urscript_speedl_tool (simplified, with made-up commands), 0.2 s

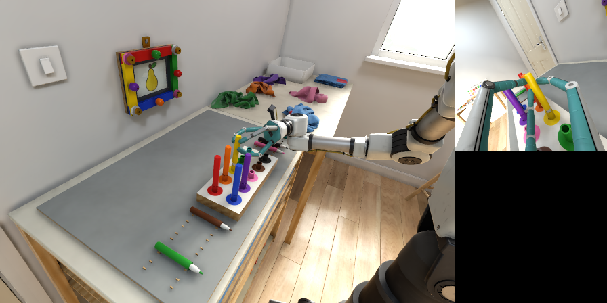R 71 382 618, -78 -1 -63, -34 85 40, 20, tips 0 -16 199, 16 10 200, -13 7 198. Base. Camera 529, 5 56 83, 100 -9 0

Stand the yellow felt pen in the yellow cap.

speedl(in_tool([-0.010, 0.018, -0.002, 0.00, 0.00, 0.00]), a=5)
rq_move(247)
set_thumb([0.000, 0.000, 0.000])
set_index([0.000, 0.000, 0.000])
set_middle([0.000, 0.000, 0.000])
set_base([0.000, 0.000, 0.00])
